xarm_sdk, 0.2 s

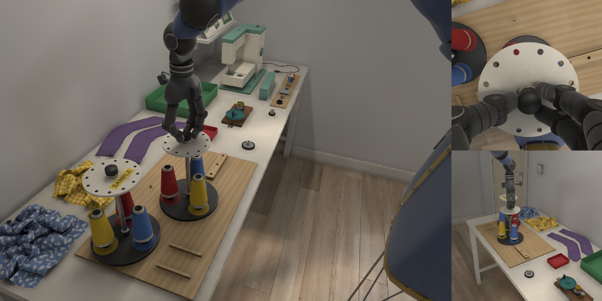R 737 131 1022, 0 -1 -100, -8 -100 1, 18, tips 0 -21 176, 15 19 178, -15 20 178. Base. Camera 223 684 1503, 45 -67 -58, -81 -58 4
arm.set_servo_cartesian([736.7, 131.5, 1022.2, 179.7, 0.2, -4.4])
arm.set_gripper_position(98)
arm.move_thumb(0.0, -20.6, 175.8)
arm.move_index(15.2, 19.0, 177.5)
arm.move_middle(-15.2, 19.9, 177.7)
base.move(0.0, 0.0, 0.0)

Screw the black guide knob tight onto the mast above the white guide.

arm.set_servo_cartesian([737.7, 131.0, 1023.1, 179.9, -0.2, -31.4])
arm.set_gripper_position(16)
arm.move_thumb(0.0, -7.7, 170.8)
arm.move_index(15.2, 9.9, 174.4)
arm.move_middle(-15.2, 9.8, 174.3)
